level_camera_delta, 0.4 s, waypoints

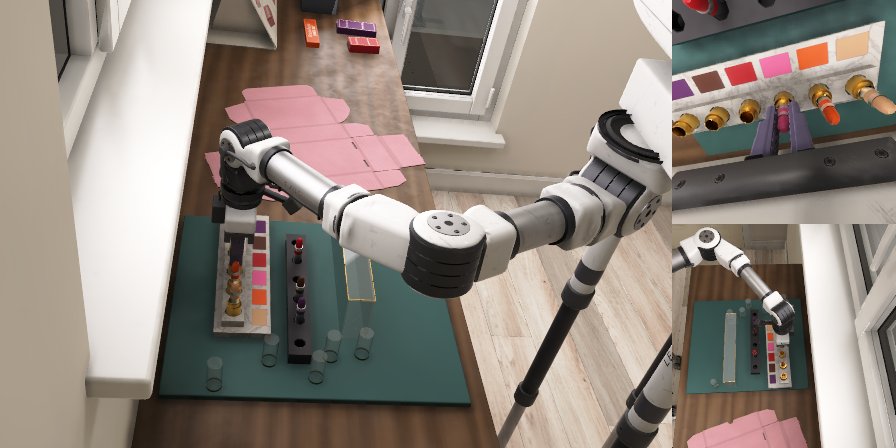R -56 844 925, -2 100 0, 8 0 -100, 13. Base. Camera 1723, 8 63 77, 99 -13 0

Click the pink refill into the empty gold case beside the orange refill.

R501500500500501499513 B500500500
